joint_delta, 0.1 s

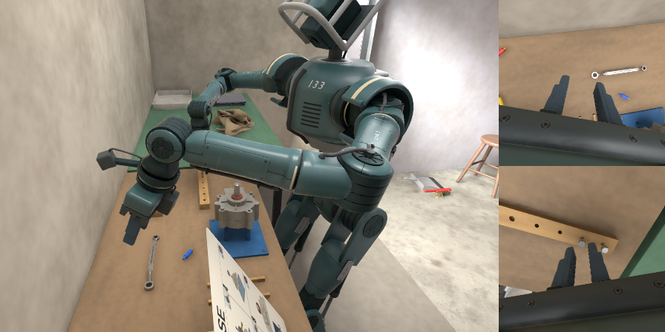R joints 71 66 -87 123 -104 83 39, 362 -267 77, -1 0 -100, 31 -95 0, 20. L joints 86 46 -76 78 -94 75 -1, 615 254 221, 35 -23 -91, -53 -85 1, 38. Torso joints 418. Base. Camera 606 782 598, -34 -83 -44, -93 37 2

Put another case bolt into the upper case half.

R489498495494490487501500 B500500500
